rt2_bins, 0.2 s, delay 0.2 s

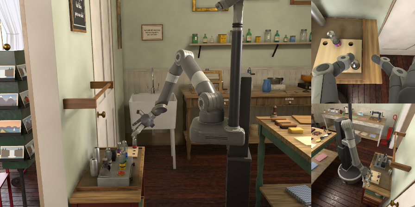R 608 -309 892, 69 13 -71, 19 -98 0, 43, tips 0 -34 176, 30 125 157, 0 32 178, -30 124 157. Base. Camera 15 1673 1540, 21 -96 -20, -98 -21 -1

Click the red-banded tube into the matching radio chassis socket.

0 125 133 119 130 126 154 182 128 128 128 128 128 128 128 128 128 128 128 128 128 128 128
